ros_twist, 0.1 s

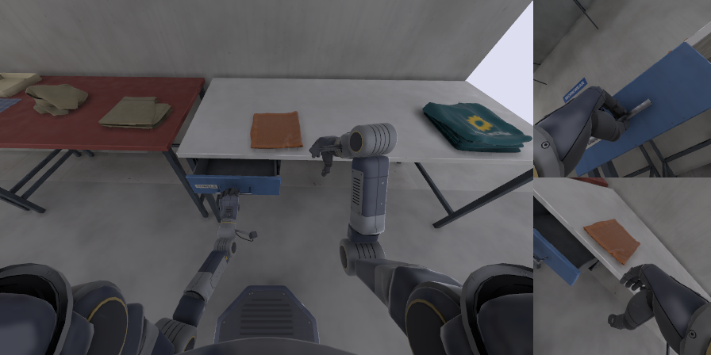R 519 -178 922, 5 1 -100, 98 18 5, 66, tips 15 7 124, 21 87 125, 4 87 125, -12 88 121, -28 90 109. L 549 133 698, 91 -2 -43, -42 2 -91, 0, tips 15 -39 123, 22 -50 125, 7 -48 124, -13 -51 122, -28 -55 109. Base. Head 0 52. Camera 112 0 1363, 62 0 -79, 0 -100 0

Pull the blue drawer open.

right_twist: {linear: {x: 0.000, y: 0.000, z: 0.000}, angular: {x: 0.00, y: 0.00, z: 0.00}}
right_gripper: {position: 0.066}
right_thumb: {thumb_x: 0.000, thumb_y: 0.000, thumb_z: 0.000}
right_index: {index_x: 0.000, index_y: 0.000, index_z: 0.000}
right_middle: {middle_x: 0.000, middle_y: 0.000, middle_z: 0.000}
right_ring: {ring_x: 0.000, ring_y: 0.000, ring_z: 0.000}
right_little: {little_x: 0.000, little_y: 0.000, little_z: 0.000}
left_twist: {linear: {x: -0.100, y: 0.003, z: 0.000}, angular: {x: 0.00, y: 0.00, z: 0.00}}
left_gripper: {position: 0.000}
left_thumb: {thumb_x: 0.000, thumb_y: 0.000, thumb_z: 0.000}
left_index: {index_x: 0.000, index_y: 0.000, index_z: 0.000}
left_middle: {middle_x: 0.000, middle_y: 0.000, middle_z: 0.000}
left_ring: {ring_x: 0.000, ring_y: 0.000, ring_z: 0.000}
left_little: {little_x: 0.000, little_y: 0.000, little_z: 0.000}
cmd_vel: {linear: {x: 0.000, y: 0.000}, angular: {z: 0.00}}
head: {pan: 0.00, tilt: 0.00}
